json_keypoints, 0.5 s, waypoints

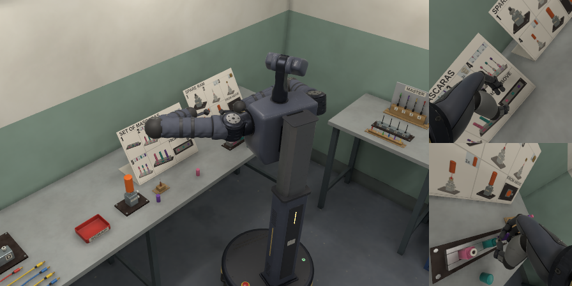R 506 -77 96, -5 -13 -99, 89 -46 1, 1, tips 17 34 106, 19 57 108, 7 44 67, -10 41 59, -22 41 53. L 468 281 169, 0 -1 -100, -100 0 0, 31, tips 15 -24 125, 24 -70 125, 7 -70 125, -10 -41 66, -22 -39 60. Base. Camera -1287 996 1494, 72 -36 -59, -45 -89 0
{"right": {"points": [511.8, -60.7, 214.3, 496.0, -71.8, 95.4, 515.1, -81.6, 95.7], "thumb": [17.4, 33.9, 106.3], "index": [18.8, 56.8, 108.0], "middle": [6.8, 43.9, 67.0], "ring": [-10.3, 41.4, 58.8], "little": [-21.6, 41.0, 53.4]}, "left": {"points": [468.2, 282.0, 289.5, 442.6, 281.0, 169.5, 493.4, 281.1, 169.4], "thumb": [15.2, -23.9, 124.7], "index": [23.9, -69.8, 125.5], "middle": [6.5, -69.6, 125.0], "ring": [-9.9, -40.6, 65.6], "little": [-21.5, -38.8, 59.8]}, "base": [0.0, 0.0, 0.000]}

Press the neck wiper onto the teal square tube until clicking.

{"right": {"points": [498.5, -87.1, 210.7, 495.7, -74.1, 91.0, 513.5, -83.3, 91.2], "thumb": [17.5, 36.6, 104.6], "index": [18.7, 52.8, 106.0], "middle": [6.8, 43.9, 66.9], "ring": [-10.5, 41.7, 58.4], "little": [-20.9, 40.2, 54.3]}, "left": {"points": [467.9, 281.3, 289.5, 442.7, 280.4, 169.4, 493.5, 280.5, 169.5], "thumb": [14.5, -24.0, 124.7], "index": [23.9, -69.5, 125.5], "ring": [-9.9, -40.4, 65.0], "little": [-21.3, -38.7, 59.8]}, "base": [0.0, 0.0, 0.001]}
